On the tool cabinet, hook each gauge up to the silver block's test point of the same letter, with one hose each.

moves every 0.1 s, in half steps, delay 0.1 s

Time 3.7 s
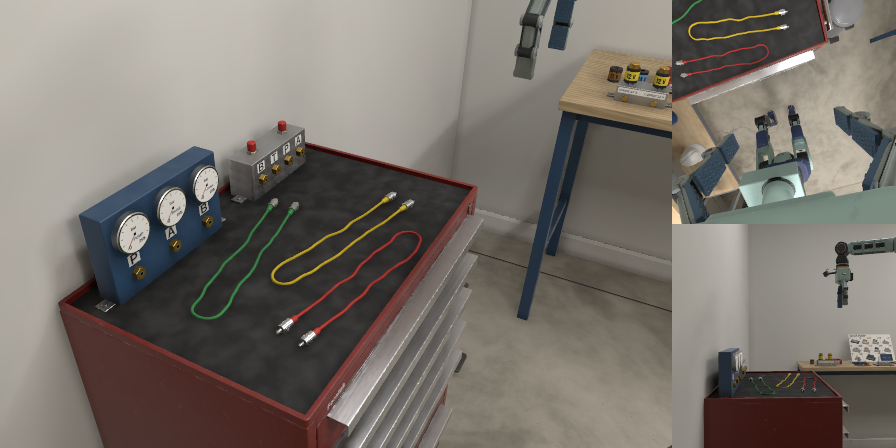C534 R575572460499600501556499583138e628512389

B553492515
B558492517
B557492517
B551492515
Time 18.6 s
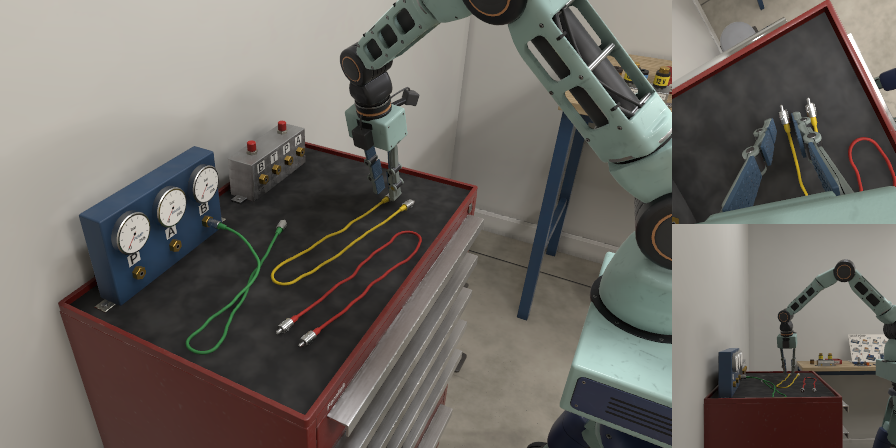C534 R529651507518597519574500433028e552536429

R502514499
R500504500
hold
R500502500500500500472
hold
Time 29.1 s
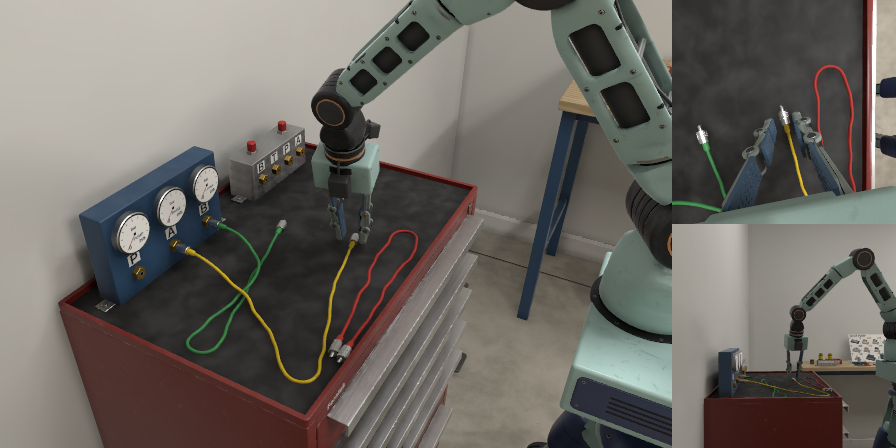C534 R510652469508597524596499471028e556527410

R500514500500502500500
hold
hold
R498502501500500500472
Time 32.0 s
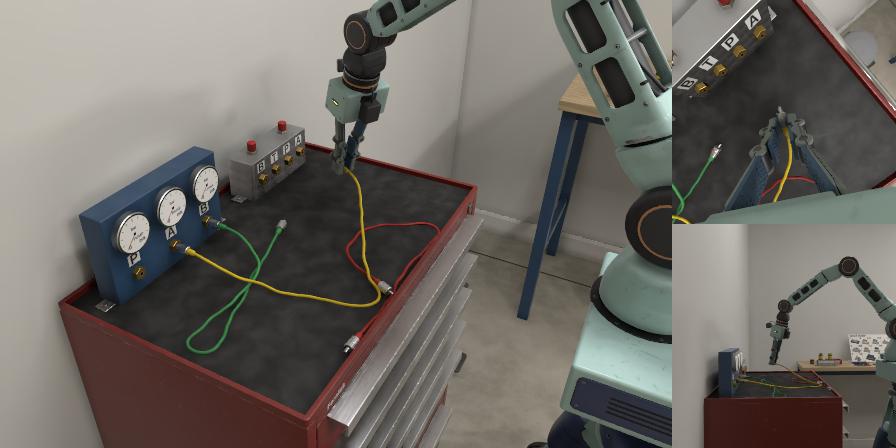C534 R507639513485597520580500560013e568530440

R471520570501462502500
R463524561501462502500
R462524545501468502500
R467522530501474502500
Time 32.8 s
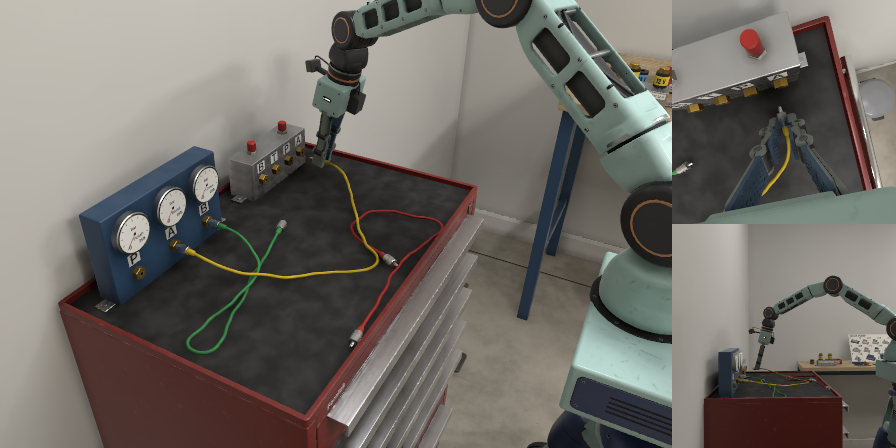C534 R497646533477597513550500587013e565548461

hold
hold
R496498505
R495498510
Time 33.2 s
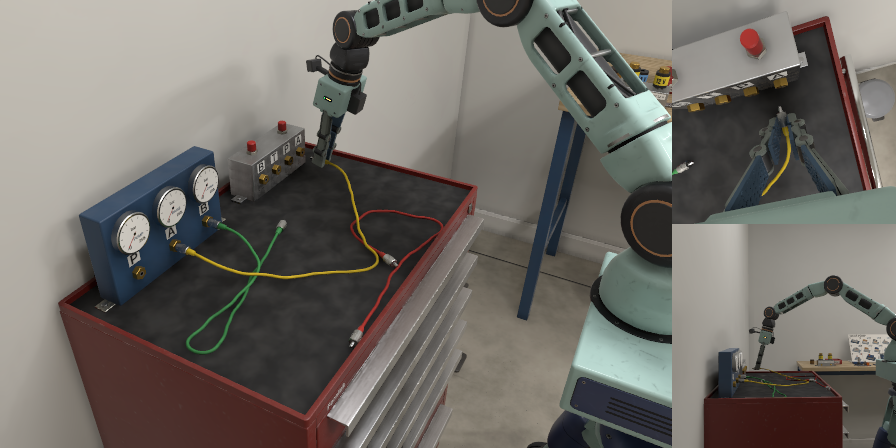C534 R497646533477596513550500587013e566547460

R493500516
R492502517
R489500516
R486500516
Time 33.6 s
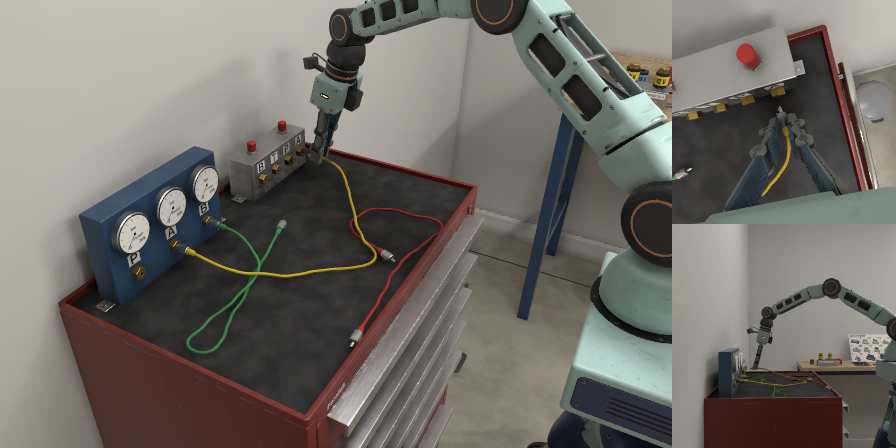C534 R496646536477597513550500587013e564551462

R483500515502500499500
R483500511
R482498509
R482498509502500503500
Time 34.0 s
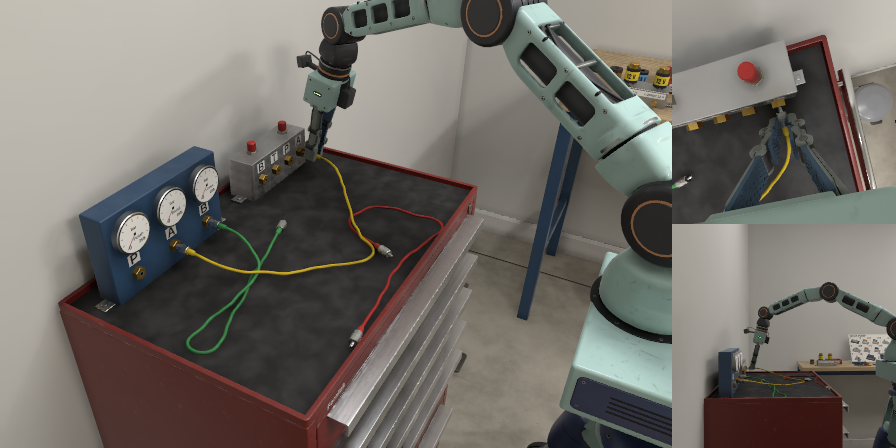C534 R492646539479597513550500587013e561556464

R477498512503498505500
R473496514504498507500
R469496515505500508500
R466496517506502510500
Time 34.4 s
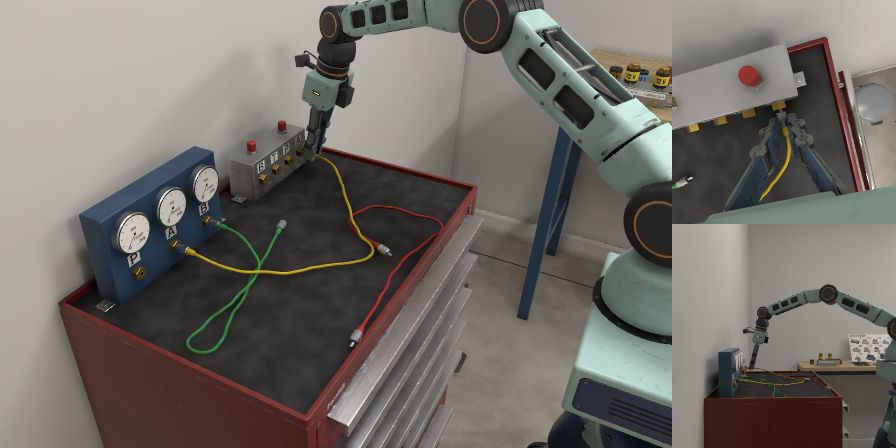C534 R492646539478597512549500587013e561558465

R464494518
R462494519508500509500
hold
R467494516506500510500
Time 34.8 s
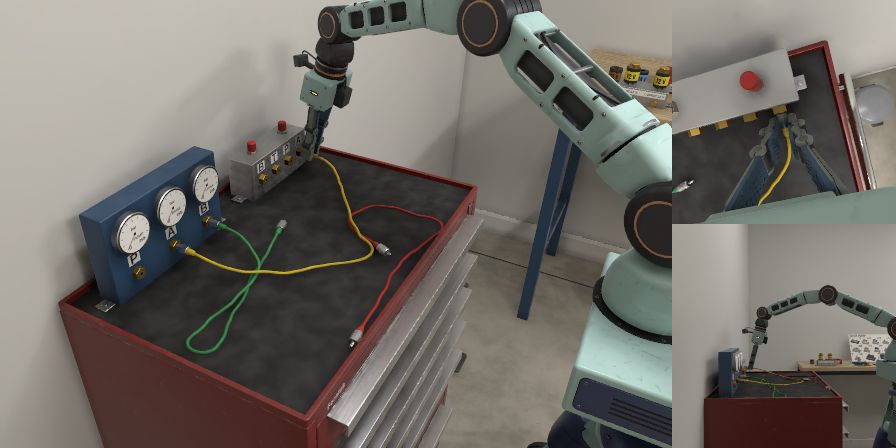C534 R491646540478597513550500587013e560559465

hold
hold
R478494509506500506500
R487496506505500504500
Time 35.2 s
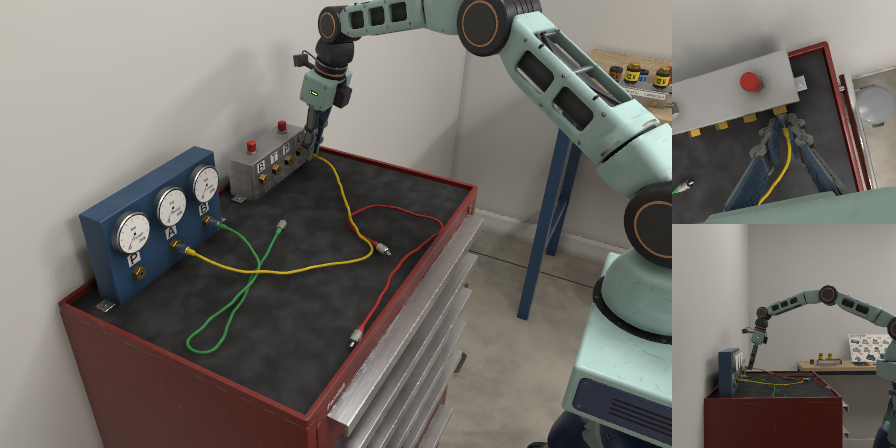C534 R491646540477597513550500587013e560559465

R494496501502500503500
R500498500501500502500
R502498499
hold
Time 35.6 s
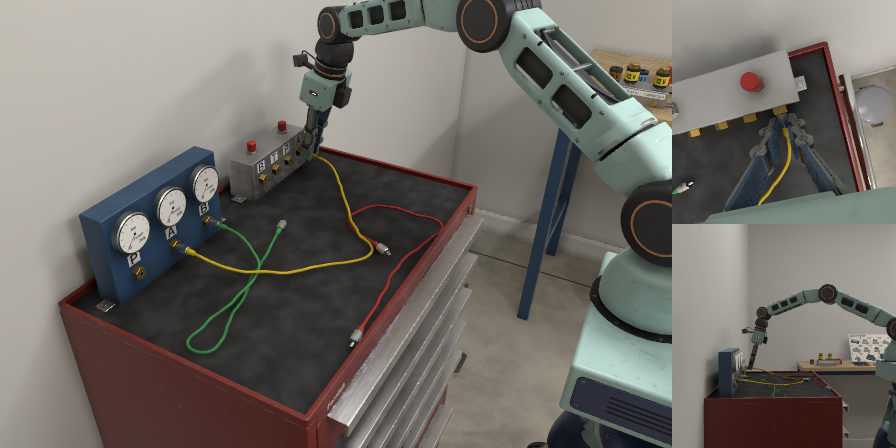C534 R491646540477597513550500587013e561558465

hold
R500498500500500500519
R500494500
R505482497500508500500
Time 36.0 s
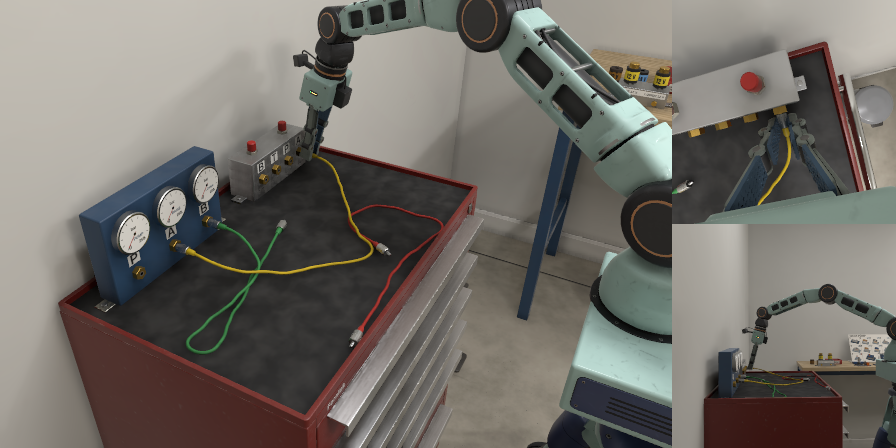C534 R491645540477596513550500587026e561557465

R509466492500520500500
R508450479500530500500
R504446465500534500500
R496460448500538500500
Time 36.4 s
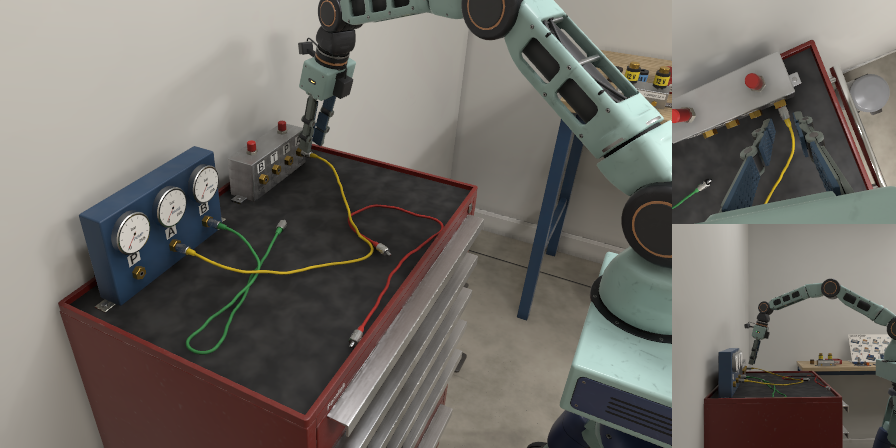C534 R492636535480596518566500575032e561548458

R489480436499538498500
R482496429499538498500
R480500430501538497500
R481500427501538497500
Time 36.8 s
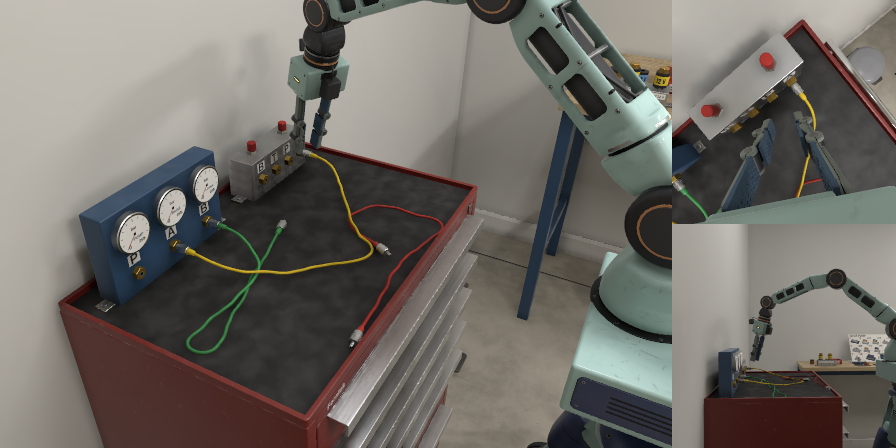C534 R489634521486596522585500553032e557541445

R481500427499538498500
R482500429500538500500
R481504427500538500500
R479504428499538498500
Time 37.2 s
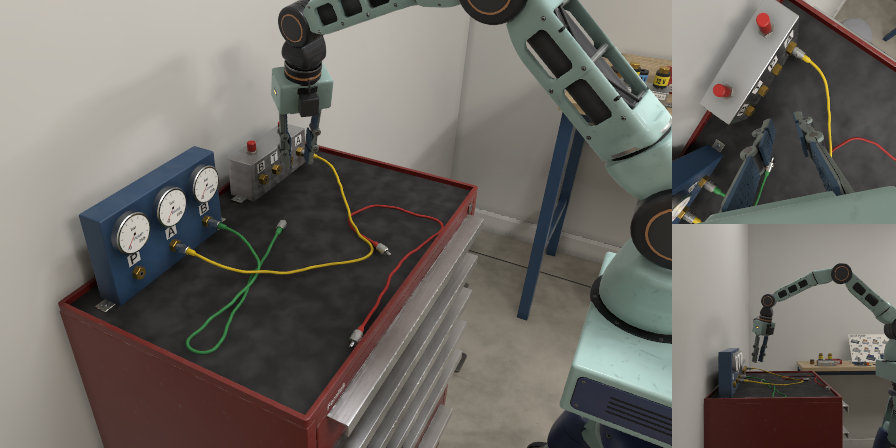C534 R484634505492596526596500527032e552538432

R480508430499538498500
R483514431499538498500
R482520429500538500500
R482526433500538500500
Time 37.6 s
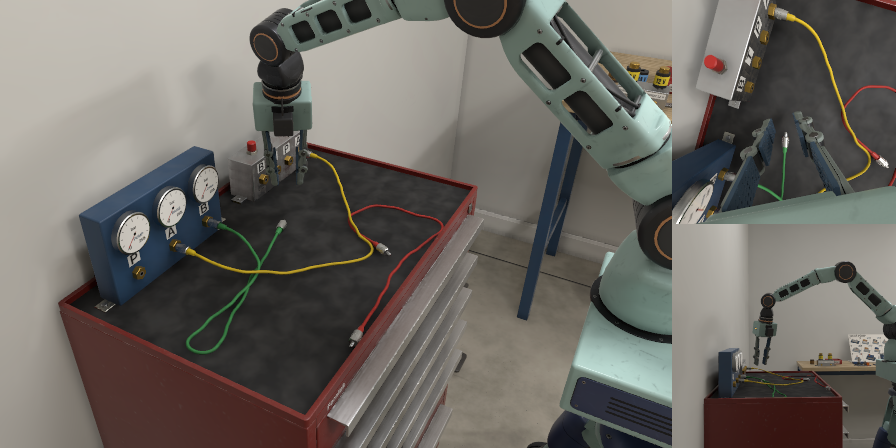C534 R480637490500597526600500499032e546539423

R482532438500536500500
R486532447499532498500
R490526461499524498500
R494516480500514500500
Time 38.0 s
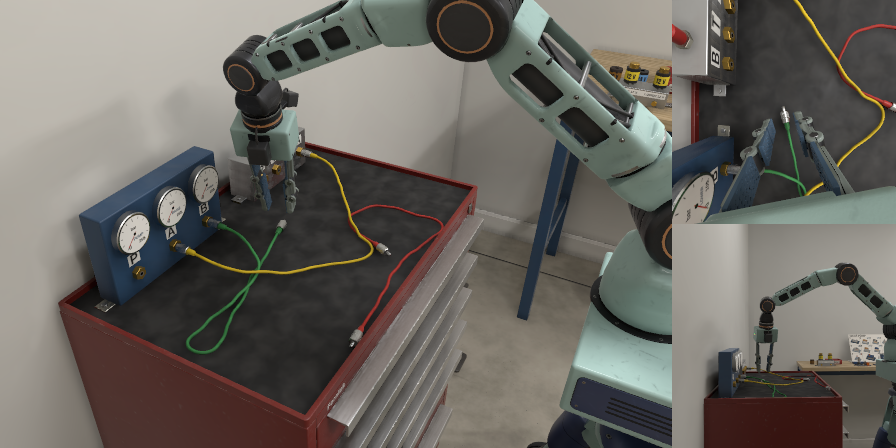C534 R477642479506597525597500477032e542543417

hold
hold
hold
R500500500
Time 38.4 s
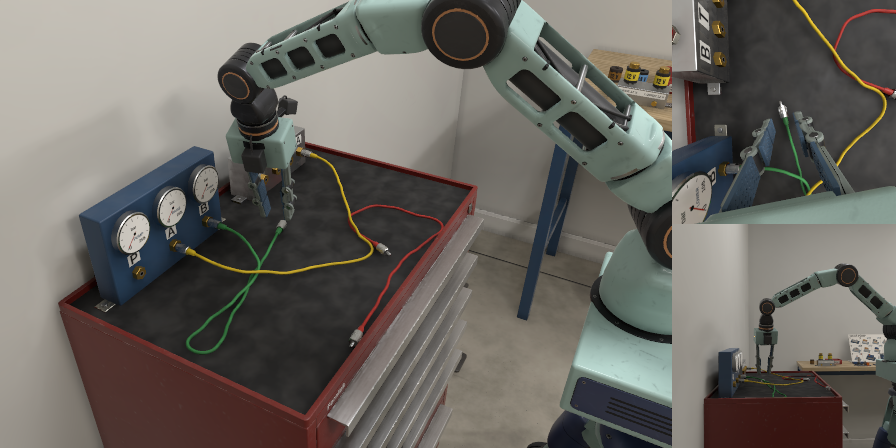C534 R476644478507596525596500473032e540544416

R500502500500500500496
R500512504
R502524511500498500500
R501534513
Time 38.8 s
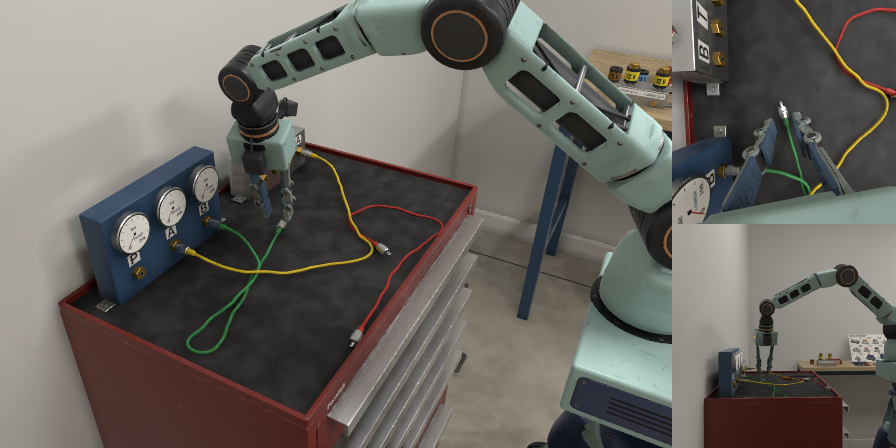C534 R477645478507596525596500473028e540544416

R502538511
R501536506
R500526504
R501514502
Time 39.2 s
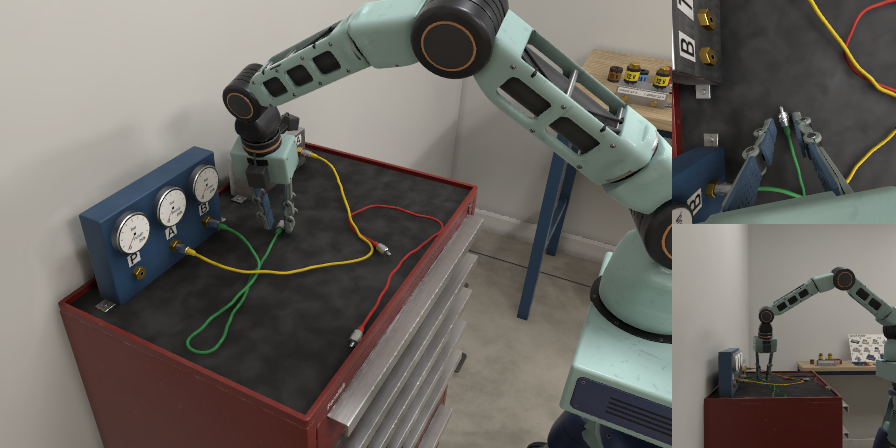C534 R477653480507597525597500474028e538548418

R500504500
hold
R500502500500500500472
hold
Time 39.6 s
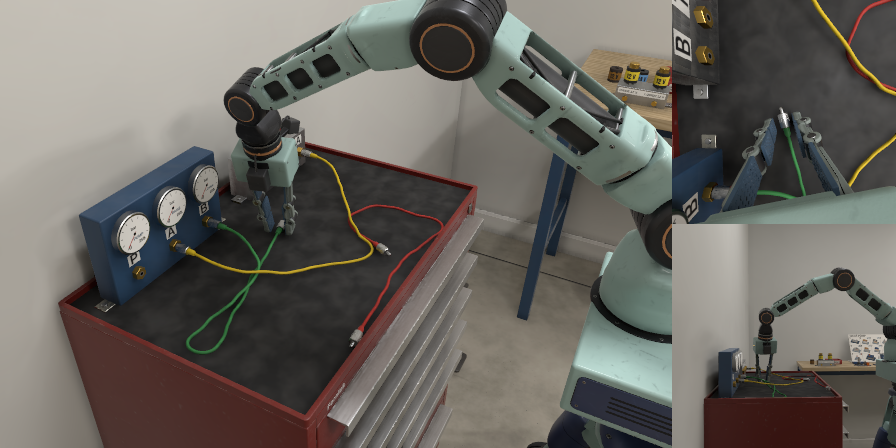C534 R477654481507597525597500474028e537548418

hold
hold
hold
hold
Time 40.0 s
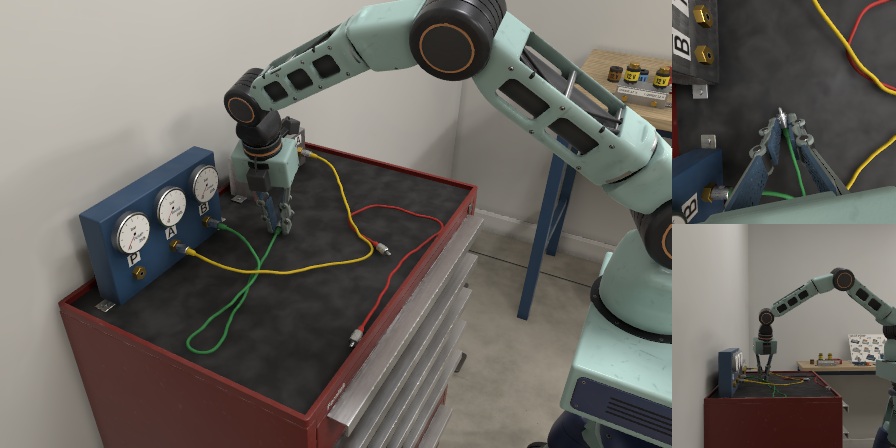C534 R477654480507597525597500474014e537548418

hold
hold
R500482500500490500500
R498466501500480500500
